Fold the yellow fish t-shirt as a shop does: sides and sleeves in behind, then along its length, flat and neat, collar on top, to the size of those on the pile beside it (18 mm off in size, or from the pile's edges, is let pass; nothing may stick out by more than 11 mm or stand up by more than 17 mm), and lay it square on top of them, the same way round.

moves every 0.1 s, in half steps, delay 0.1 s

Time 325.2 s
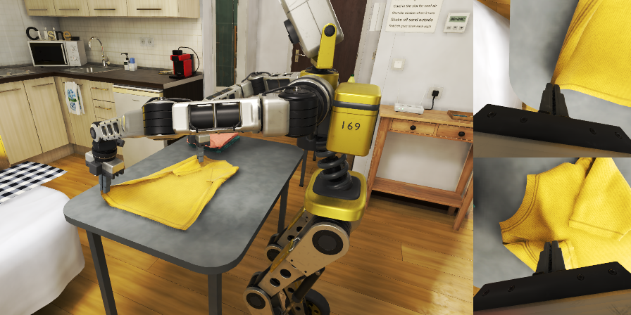C524 R466625526500600500548500412003e526551562 L396620456482598509589520459002e460545409

R505492506500492500500 L523482488495500489500
R505494506500490500500 L528480488495500489500
R508496507499490498500 L531484486495500489500
R511494508500490500500 L532486484495500487500
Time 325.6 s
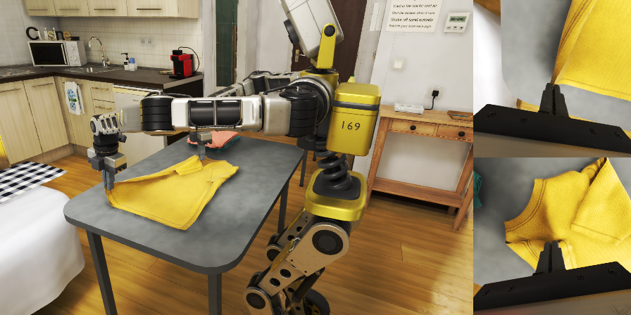C524 R468624528500600500553500415003e528550564 L402616453489599505590512458002e460541405

R511496508500488500500 L533492485495500487500
R511500508500488500500 L533500485495500489500
R512504505500488500500e509492509 L531510486495500489500
R512508505500488500500 L529518485495500491500
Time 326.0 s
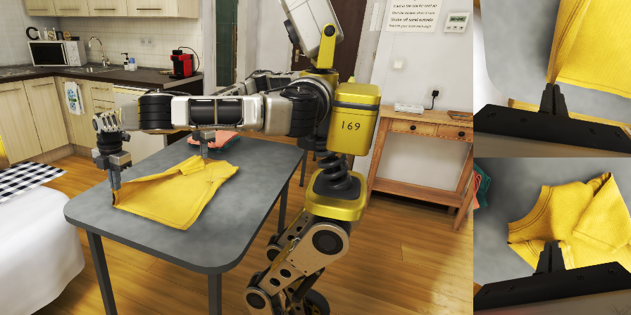C524 R470624530500600500561500420003e530549566 L409616450498600501590502458002e460540402

R512510505500490500500 L529524485495500491500
R513510504500490500500 L526528489495500491500
R511510503500490500500 L522528491498500492500
R509510504500492500500 L519526493499500494500
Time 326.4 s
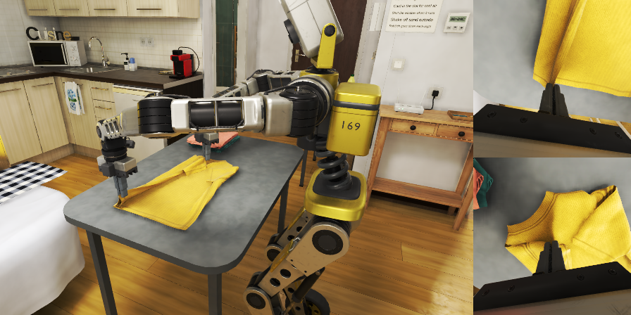C524 R473626531500600500567500426003e531549567 L415622447505600498590495458002e461542401

R506510504500492500500 L516524492498500496500
R505510502500494500500 L514524493498500496500
R505510502500494500500 L511524495498500496500
R504508500500494500500 L509522495
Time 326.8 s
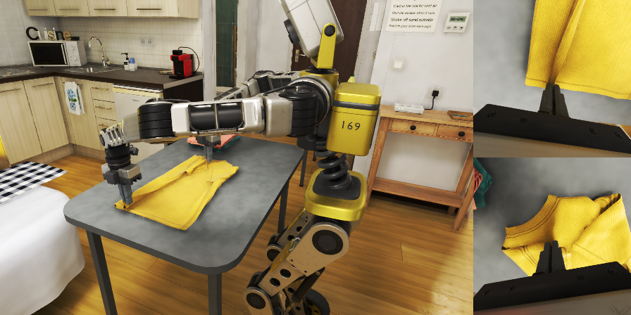C524 R474628531500600500570500429003e532550568 L418627446507600497590492458002e461545400

R503508501 L508518498499500498500
R503506501500498500500 L505516497
R503504501500498500500
hold
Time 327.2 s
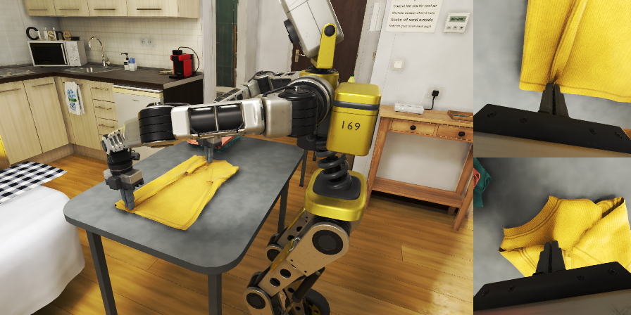C524 R475629531500600500572500430003e533551568 L419630446508600497590491458002e461546400

L500500500
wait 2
R497500499502500499511
R497498499502500499523
R500496500
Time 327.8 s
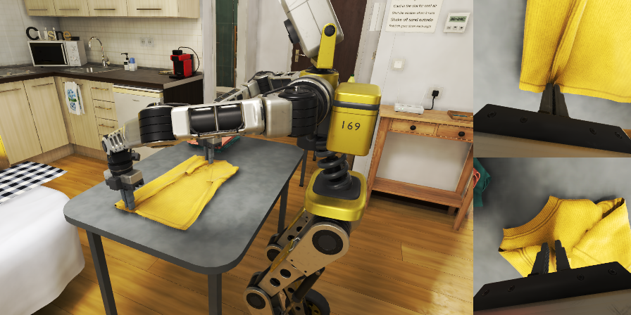C524 R474629531500600500572500430026e532550568 L419630446508600497590492458002e461546400

R502494499
R502488499
R502480499500498500504
R503472501500496500500
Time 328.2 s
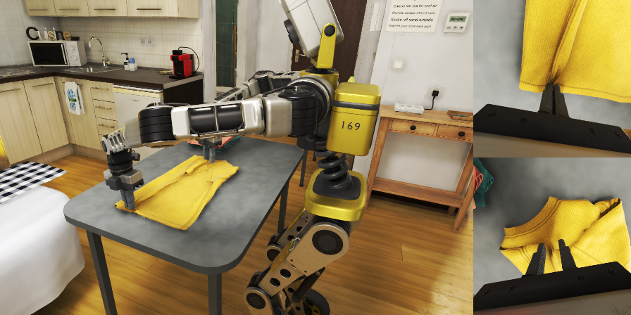C524 R475626531500600500572500431030e532549568 L419630446508600497590492458002e461546400

R505468502500494500500
R509466504500492500500
R510464506500492500500
R512464505499490498500
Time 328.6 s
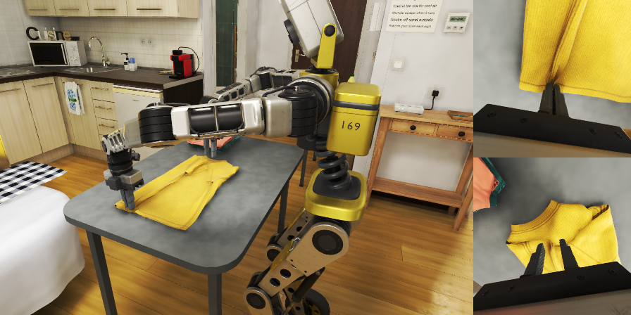C524 R476619532500600500576500435030e535545570 L419630446508600497590492458002e461546400

R512468505499490498500
R510474506500492500500
R512482505
R506490504500498500500
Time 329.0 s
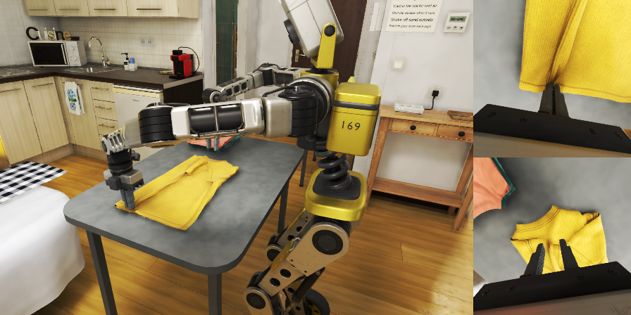C524 R479613533500600500579500439030e537543572 L419630446508600497590492458002e461546400

hold
hold
hold
hold
R502504490500492500500 L500502500500500500512
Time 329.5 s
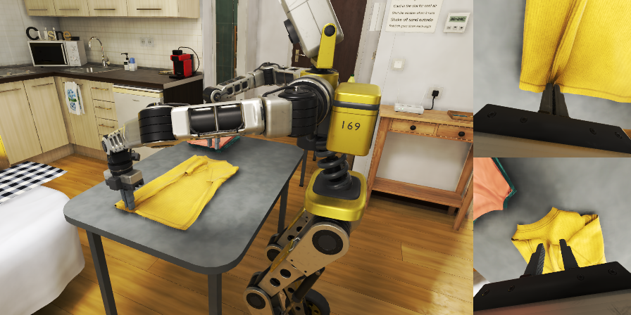C524 R479613533500600500580500440030e538542573 L419630446508600497590492458002e461546400

R503508479500484500500 L500504500500500500524
R505514470500480500500 L502506499499500503500
R505516466500476500500 L502506499501500506500
R505518461500470500500 L505502497503500505500
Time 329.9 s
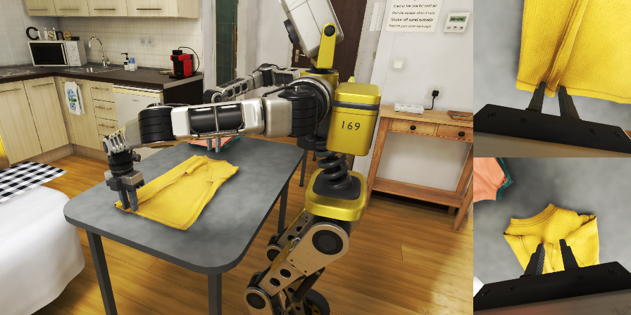C524 R480615527500600500588500452030e535544571 L419631446505600497590494458026e461546399

R505520461500466500503 L509500495
R504524464500464500500 L512502494
R502526468500464500500 L514502493
R502528472500468500500 L518500491
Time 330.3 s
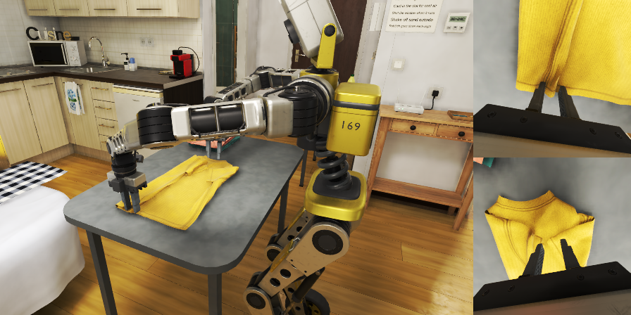C524 R481620519500600500597500477033e531546567 L422631444504600498590495458026e461545396

R503530479500474500500 L521500492
R502530486500482500500 L521502492
R500528487498488501500 L519502493
R502526490500492500500 L518502491
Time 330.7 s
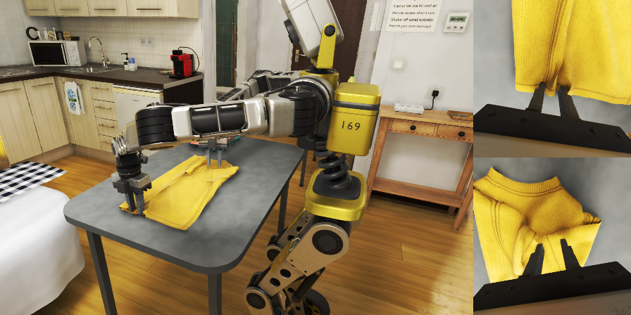C524 R481627515500600500600500492033e529550565 L426631443504600498590495458026e462544392

R500524496500494500500 L516502492
R498522496500494500500e495504494 L512502494e501490493
R501518497500496500500 L511500495
R499510498500498500497 L510492497500500500500
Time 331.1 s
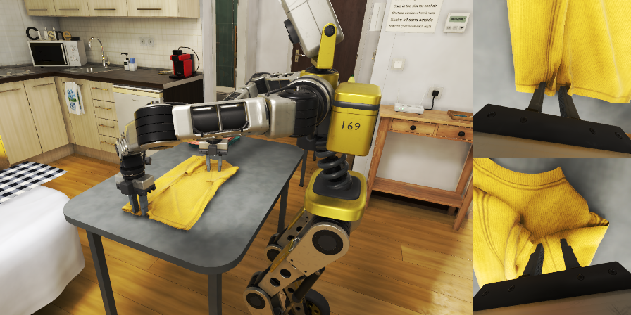C524 R481631515500600500600500496033e528551564 L429631441504600498590495458026e463543390

R500504500500500500490 L509480500501500502500
L509470504502500504500
R501504502500500500496 L512466505502500504500
L513462509502500504500
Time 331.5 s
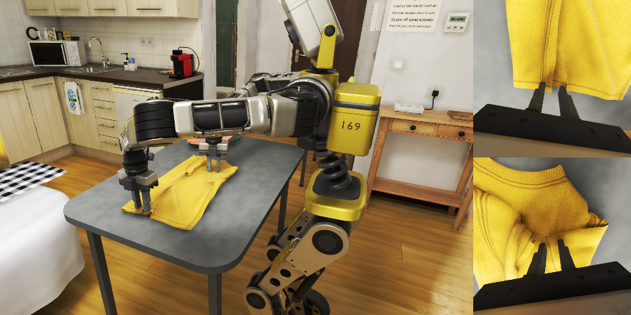C524 R481632514500600500600500496020e528552563 L431626441502600499591498458026e463539386

R503504501500500500492 L516460514502500504500
L516458519
R501504502499500498497 L517460520
L519462524500500500500
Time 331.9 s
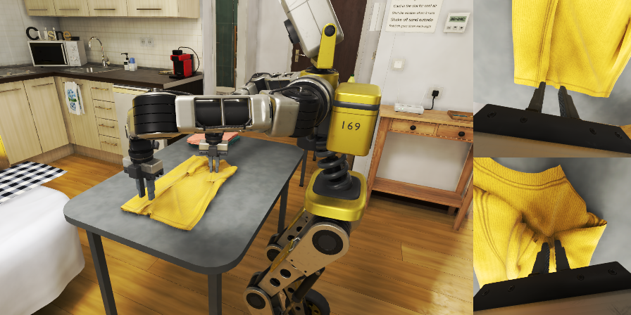C524 R481632514500600500600500497009e528552564 L435617445500600500591500458026e464535385

R503504501500500500495 L521464528
R503504501500500500495 L519470528
L516474528500500500497
L515480524
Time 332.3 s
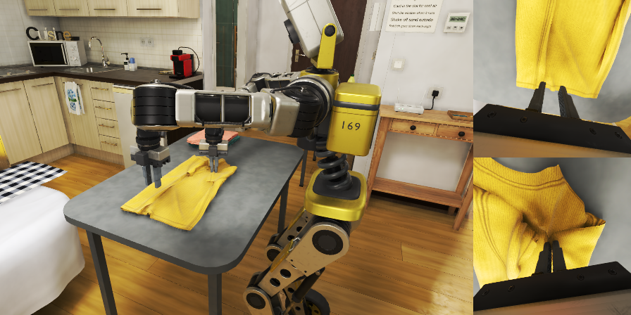C524 R481632514500600500600500497005e528552564 L439610451500600500591500458024e464532387

L512486519
L507492510
hold
hold
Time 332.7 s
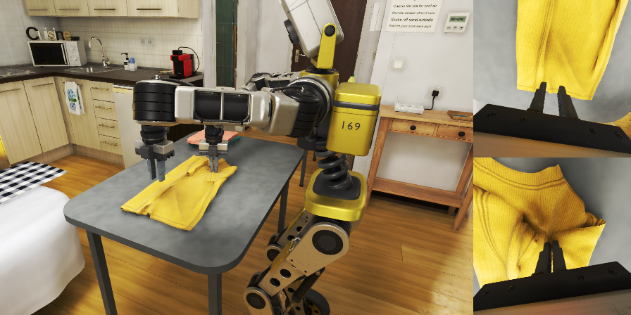C524 R481632514500600500600500497005e528552564 L441608453500600500591500458023e463531388

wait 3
R503496501502502499500
R504486500502504499500
R505476497
R507470496500504500500
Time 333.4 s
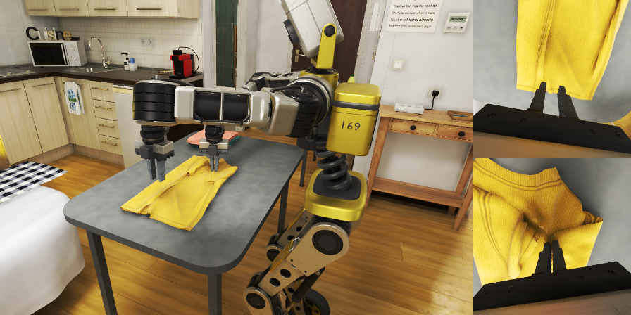C524 R482629514500600500600500495005e528550564 L441608453500600500591500458023e463531388

R510470497500506500500
R513474495500506500500
R513478495499504498500
R512482496
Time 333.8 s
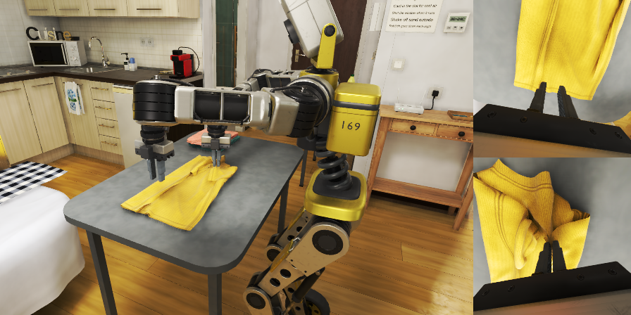C524 R484623513500600500600500491005e529547566 L441608453500600500591500458023e463531388

R507490496500502500500
hold
hold
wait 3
R502508499
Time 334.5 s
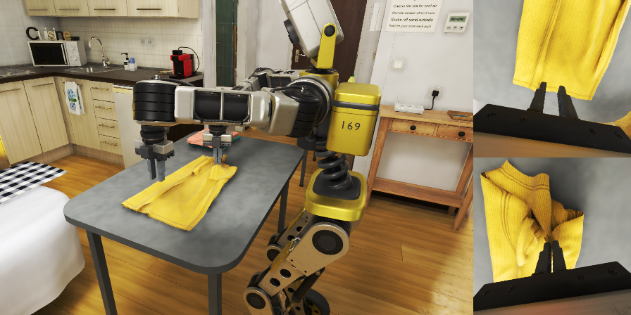C524 R485622513500600500600500490005e530547566 L441608453500600500591500458023e463531388

R504516498
R504522498
R504522498
R504520498
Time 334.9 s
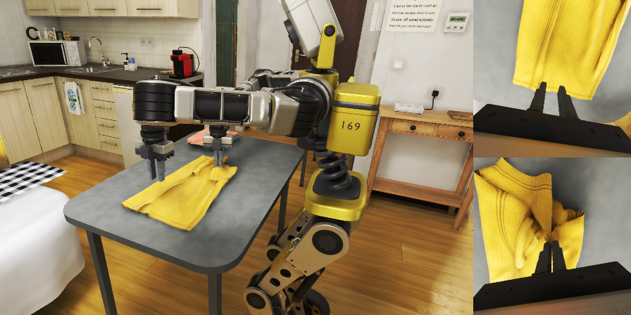C524 R486625513500600500600500491005e529549566 L441608453500600500591500458023e463531388

R502518499500498500511
R500512500
R500506500500500500500
hold
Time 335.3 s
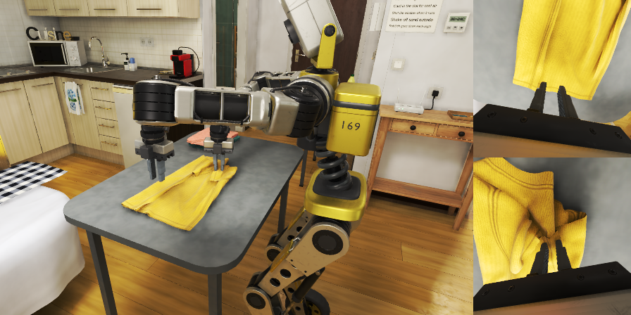C524 R486629512500600500600500491016e529550565 L441608453500600500591500458023e463531388

R500500500500500500514
hold
R500498500
R500488500
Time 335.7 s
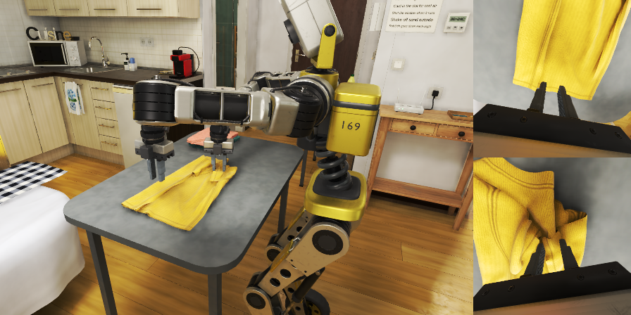C524 R486629512500600500600500491030e529550565 L441608453500600500591500458023e463531388

R501478497500500500503
R500470496
R501466493
R502466486
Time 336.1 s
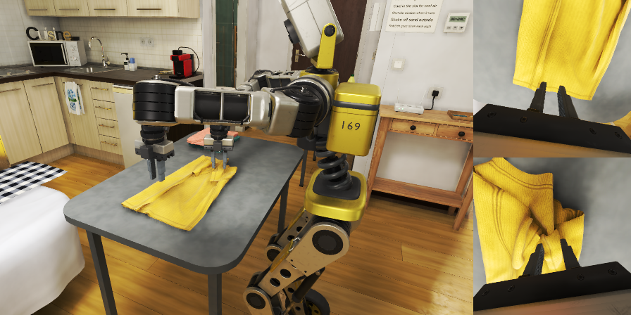C524 R486624512500600500600500491033e529548566 L441608453500600500591500458023e463531388

R502468481
R500474473
R498480470
R498486470
